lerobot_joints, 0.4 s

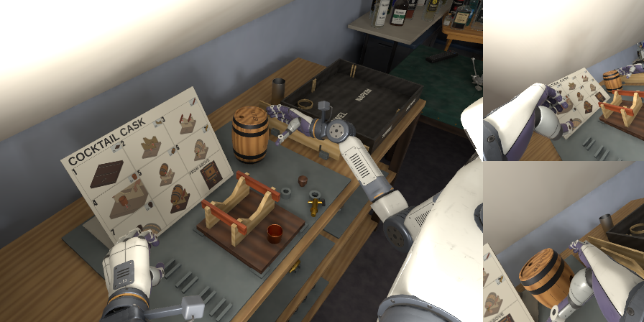R joints 15 12 22 96 44 -47 39, 660 -358 946, 67 65 -35, 71 -70 7, 96, tips 15 -34 109, 21 127 110, 4 127 111, -12 128 107, -30 123 86. L joints 11 35 17 126 78 -69 -3, 494 233 1071, 33 -56 -76, -74 35 -57, 28, tips 15 -25 124, 21 -69 125, 4 -68 125, -13 -69 122, -28 -71 109. Torso joints 692. Camera 118 442 1653, 48 -58 -66, -77 -63 0
{"right_j1.pos": 15.1, "right_j2.pos": 12.2, "right_j3.pos": 21.5, "right_j4.pos": 96.1, "right_j5.pos": 44.3, "right_j6.pos": -46.7, "right_j7.pos": 38.5, "right_grip.pos": 100, "right_thumb_x.pos": 14.9, "right_thumb_y.pos": -34.0, "right_thumb_z.pos": 108.5, "right_index_x.pos": 21.4, "right_index_y.pos": 127.2, "right_index_z.pos": 109.8, "right_middle_x.pos": 3.6, "right_middle_y.pos": 127.4, "right_middle_z.pos": 110.8, "right_ring_x.pos": -12.4, "right_ring_y.pos": 127.8, "right_ring_z.pos": 107.3, "right_little_x.pos": -29.9, "right_little_y.pos": 122.6, "right_little_z.pos": 86.3, "left_j1.pos": 10.8, "left_j2.pos": 34.8, "left_j3.pos": 16.5, "left_j4.pos": 125.8, "left_j5.pos": 78.1, "left_j6.pos": -69.0, "left_j7.pos": -2.9, "left_grip.pos": 29, "left_thumb_x.pos": 15.3, "left_thumb_y.pos": -25.3, "left_thumb_z.pos": 124.4, "left_index_x.pos": 21.0, "left_index_y.pos": -68.7, "left_index_z.pos": 125.2, "left_middle_x.pos": 4.1, "left_middle_y.pos": -68.0, "left_middle_z.pos": 124.8, "left_ring_x.pos": -12.6, "left_ring_y.pos": -69.3, "left_ring_z.pos": 121.9, "left_little_x.pos": -28.0, "left_little_y.pos": -71.1, "left_little_z.pos": 109.4, "t1.pos": 691.6}

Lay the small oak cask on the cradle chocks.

{"right_j1.pos": 9.8, "right_j2.pos": 11.0, "right_j3.pos": 19.8, "right_j4.pos": 94.7, "right_j5.pos": 47.2, "right_j6.pos": -33.2, "right_j7.pos": 45.3, "right_grip.pos": 100, "right_thumb_x.pos": 14.8, "right_thumb_y.pos": -33.9, "right_thumb_z.pos": 108.7, "right_index_x.pos": 21.4, "right_index_y.pos": 127.1, "right_index_z.pos": 109.8, "right_middle_x.pos": 3.6, "right_middle_y.pos": 127.4, "right_middle_z.pos": 110.8, "right_ring_x.pos": -12.3, "right_ring_y.pos": 127.8, "right_ring_z.pos": 107.3, "right_little_x.pos": -29.7, "right_little_y.pos": 123.1, "right_little_z.pos": 86.5, "left_j1.pos": 10.8, "left_j2.pos": 34.8, "left_j3.pos": 16.5, "left_j4.pos": 125.8, "left_j5.pos": 78.0, "left_j6.pos": -68.9, "left_j7.pos": -2.9, "left_grip.pos": 29, "left_thumb_x.pos": 15.8, "left_thumb_y.pos": -24.8, "left_thumb_z.pos": 124.5, "left_index_x.pos": 21.0, "left_index_y.pos": -68.8, "left_index_z.pos": 125.2, "left_middle_x.pos": 4.1, "left_middle_y.pos": -68.1, "left_middle_z.pos": 124.8, "left_ring_x.pos": -12.7, "left_ring_y.pos": -69.7, "left_ring_z.pos": 121.9, "left_little_x.pos": -28.0, "left_little_y.pos": -70.9, "left_little_z.pos": 109.4, "t1.pos": 691.9}
